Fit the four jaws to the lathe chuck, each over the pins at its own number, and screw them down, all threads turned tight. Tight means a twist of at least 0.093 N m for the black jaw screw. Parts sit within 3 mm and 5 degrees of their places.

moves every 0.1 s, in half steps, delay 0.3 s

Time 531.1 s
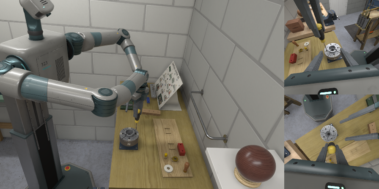C533 R507706501500600499568500573031e468631426 L500718521489561422401500514075e469631635

R497506497501604498500
R497506497500594500500
R497506497500590500500
R497506497500590500500
R497506497501586498500
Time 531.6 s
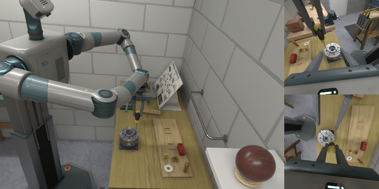C533 R507706501500600499599500489031e467633426 L500718521489561422401500514075e469631635

R497498497500488500500
hold
hold
hold
hold
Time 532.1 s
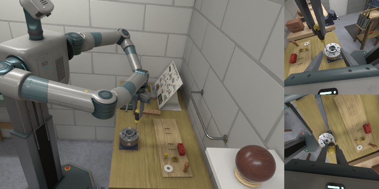C533 R507706501500600499588500453031e467634426 L500718521489561422401500514075e469631635

R496488499
R496476499
R497458497504496498500
R497440495511494496500 L495494496500500500485
R492432485525492492500 L495484490496500499500
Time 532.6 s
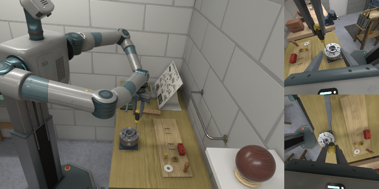C533 R507706501500600499592500461031e467634426 L500718521489561422401500514075e469631635

R486432473538488485500 L495468481491502498500
R480486452548486486500 L503446469481502497500
R485506443555484484500 L516422450471504497500
R485518440557484482500 L524404428460506498500
R482520443555484478500 L522402412453508500500
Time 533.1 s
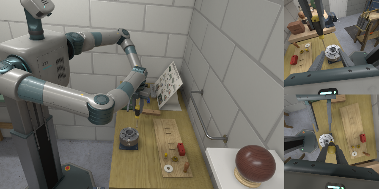C533 R506696498505599516594500466031e466632414 L500714519489559420401501515060e469631635

R479516448552484476500 L509422406453506500500
R477510452548486477500 L498448407457504501500
R479504459541490479500 L488476422467502501500e530558458
R483498465535492483500 L488494440477502502500
R486496473527494486500 L491504464487500500500
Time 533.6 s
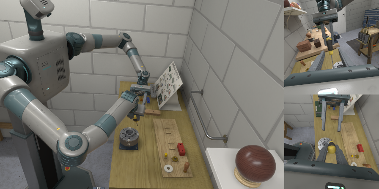C533 R503700485515581557598497478031e446652380 L504696502485532406402507518060e472637631

R490494478519496490500 L494504482
R493494486
R494494492
R495498496503500500500
hold
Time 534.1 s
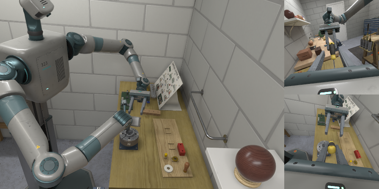C533 R500700478520564574598490482031e429665367 L503695491484519403402509518060e476646625

R497498497
hold
hold
hold
L495502493
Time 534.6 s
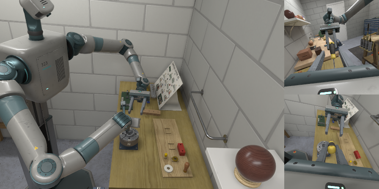C533 R500700478520563575598490482031e427666366 L503695491484519403402509518060e476646625

L494506485
L492514472500500497500
L493520462
L492524454
L492524454
L491520461
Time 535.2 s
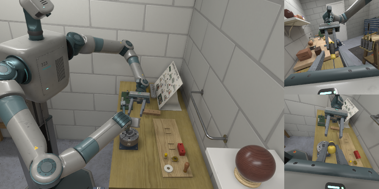C533 R500700478520563575598490482031e427665366 L502697488484519403402510518060e477648623

L492516472
L494508485
hold
L497498497
hold
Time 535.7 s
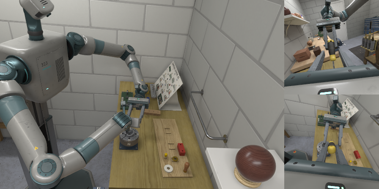C533 R500700478520563575598490482031e427665366 L501702480484519403402510518060e481654617

L497498497500500500460
L498498499500500500460
L498498499500500500460
L500498500501500498490
L498498499500500500490
L498498499500500500490
